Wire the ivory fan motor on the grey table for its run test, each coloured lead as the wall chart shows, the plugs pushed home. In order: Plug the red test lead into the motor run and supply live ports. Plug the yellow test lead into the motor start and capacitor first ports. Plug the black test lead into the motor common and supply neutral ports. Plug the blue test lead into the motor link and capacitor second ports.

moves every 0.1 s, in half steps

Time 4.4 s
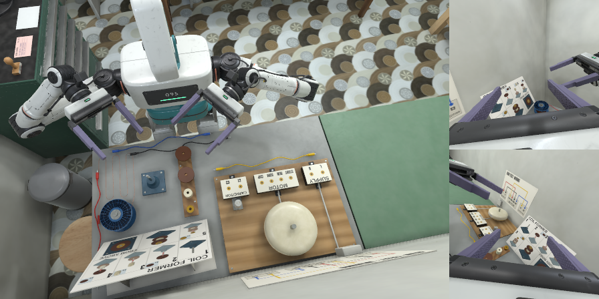C568 R424689328565535432438472426128e325715359 L474683330434509426425492566128e579718398

R500500500500500500460
R493508501504502502460
R482520501511506503460
R470532500518510508500
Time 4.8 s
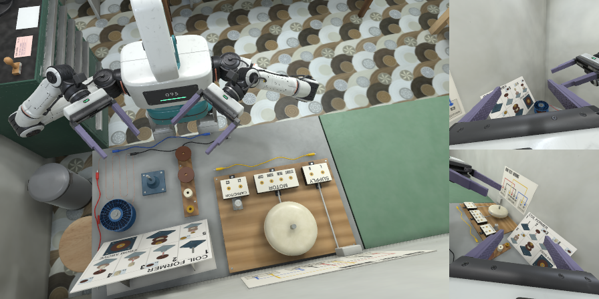C568 R421692328562540433437475427100e324715360 L474683330434509426425492566128e579718398

R460540501524512511460
R455546501527514511460
R450552500529518511460
R448556500531518512460
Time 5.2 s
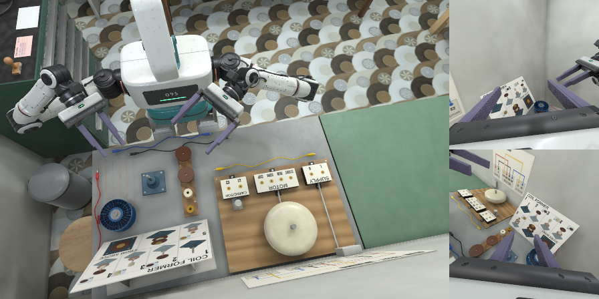C568 R411703328551558436430485430043e322714363 L474683330434509426425492566128e579718398

R449556501534516512474
R448554502534518512500
R448554502532518514500
R448554500531518512500
